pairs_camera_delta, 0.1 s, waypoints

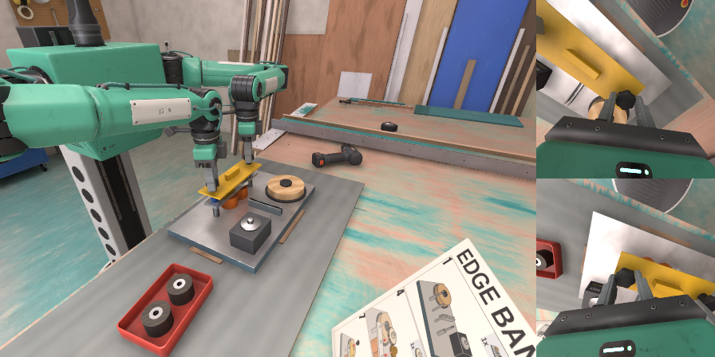R -147 11 701, 2 86 51, -1 -51 86, 34. L -62 -71 836, 0 86 51, -3 -51 86, 34. Base. Camera 1317, -1 -86 -51

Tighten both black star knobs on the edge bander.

R: position x=-3 y=-1 z=+0 rotation rx=+1.2 ry=+36.3 rz=+22.5 grip=-34 | L: position x=-2 y=-1 z=+2 rotation rx=+0.1 ry=+37.6 rz=+22.1 grip=-34 | base forward=+1 left=+1 turn_left=+0.0
